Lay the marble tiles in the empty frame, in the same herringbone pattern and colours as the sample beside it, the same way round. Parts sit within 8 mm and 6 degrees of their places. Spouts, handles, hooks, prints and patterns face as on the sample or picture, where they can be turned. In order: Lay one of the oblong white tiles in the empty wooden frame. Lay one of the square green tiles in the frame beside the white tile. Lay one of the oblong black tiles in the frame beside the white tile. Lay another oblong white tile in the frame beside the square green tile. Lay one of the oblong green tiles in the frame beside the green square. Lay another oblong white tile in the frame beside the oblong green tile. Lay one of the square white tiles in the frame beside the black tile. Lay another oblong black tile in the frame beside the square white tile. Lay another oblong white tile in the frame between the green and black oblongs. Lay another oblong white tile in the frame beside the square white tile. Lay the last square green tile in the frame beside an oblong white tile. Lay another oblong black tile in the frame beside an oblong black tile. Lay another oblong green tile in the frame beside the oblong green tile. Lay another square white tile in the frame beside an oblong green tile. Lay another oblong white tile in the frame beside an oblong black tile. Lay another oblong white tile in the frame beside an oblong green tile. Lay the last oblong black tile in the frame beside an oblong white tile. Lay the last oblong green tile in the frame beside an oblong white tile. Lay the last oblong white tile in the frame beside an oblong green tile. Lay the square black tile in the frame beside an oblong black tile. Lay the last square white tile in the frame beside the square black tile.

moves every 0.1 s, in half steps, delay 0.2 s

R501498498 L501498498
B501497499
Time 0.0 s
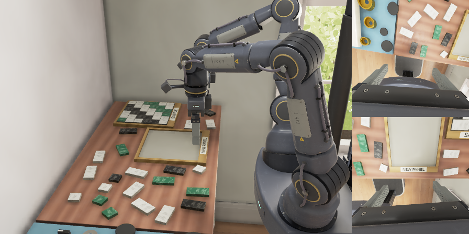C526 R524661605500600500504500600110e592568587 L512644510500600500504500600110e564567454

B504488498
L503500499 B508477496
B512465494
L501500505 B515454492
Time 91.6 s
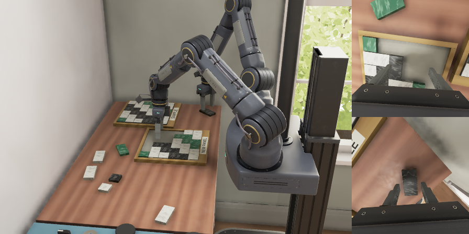C526 R535710696500600500575500566052e564580678 L472705619496600493508508599093e514600574

L391498445504496505500
L389498444504496505500
L390500446505496503500
L392502447505496503500
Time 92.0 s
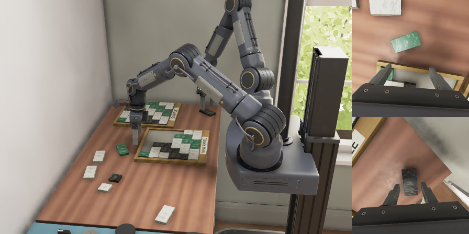C526 R535710696500600500575500566052e564580678 L449705608494600495504505600093e504607566

L391508445505496503500
L401512451504496505500
L414516456502496504500
L439516469502496504500
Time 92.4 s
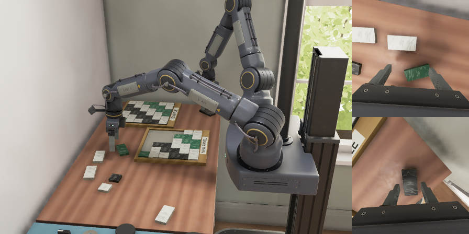C526 R535710696500600500575500566052e564580678 L427707598492600499501502600093e494620560

L459514478
L481506489
hold
L501498498
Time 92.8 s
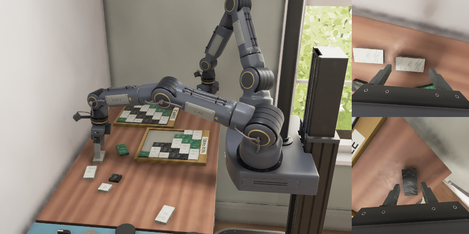C526 R535710696500600500575500566052e565580678 L417709593491600499499500600093e491631559

hold
hold
L502508497
L502518497503500499500
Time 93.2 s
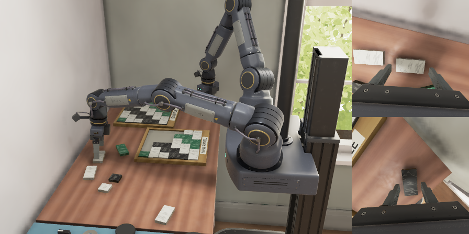C526 R535710696500600500575500566052e565580678 L417710593491600499499501600093e491633559

L502522497
L501520498
L503514499
L503508499500500500479
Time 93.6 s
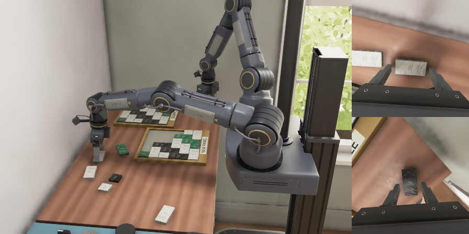C526 R535710696500600500575500566052e564580678 L417714593491600500499500600093e490635559

hold
hold
hold
hold
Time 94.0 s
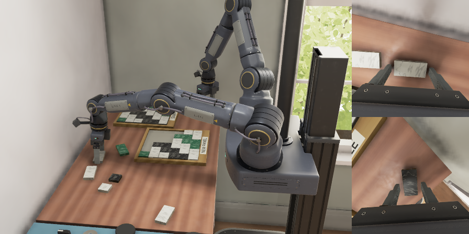C526 R535710696500600500575500566052e564580678 L417715593492600500499500600088e490636559

hold
L502496497
L502480497
L505464499500500500490
L517450503
